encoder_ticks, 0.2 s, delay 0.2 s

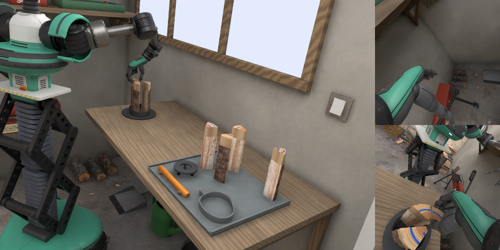R joints -66 137 43 77 150 -81 -118, 446 -249 196, -2 0 -100, -62 78 1, 26, tips 15 25 125, 24 66 126, 7 67 125, -10 43 56, -22 42 51. L joints 110 92 -100 131 68 -71 49, 412 324 294, 0 0 -100, -99 -11 0, 96, tips 15 12 123, 21 -106 124, 4 -106 125, -13 -107 122, -28 -104 102. Torso joints 374. Base. Camera -1001 -1087 643, 87 30 -38, 37 -92 11
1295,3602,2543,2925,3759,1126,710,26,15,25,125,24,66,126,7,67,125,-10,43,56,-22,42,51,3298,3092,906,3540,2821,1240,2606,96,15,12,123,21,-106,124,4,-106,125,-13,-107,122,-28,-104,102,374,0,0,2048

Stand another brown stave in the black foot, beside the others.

1296,3619,2509,2919,3784,1146,687,12,17,45,119,23,55,123,6,57,121,-10,43,56,-22,42,51,3297,3092,905,3540,2820,1241,2606,96,15,12,123,21,-106,124,4,-106,125,-13,-107,122,-28,-104,102,374,0,0,2048
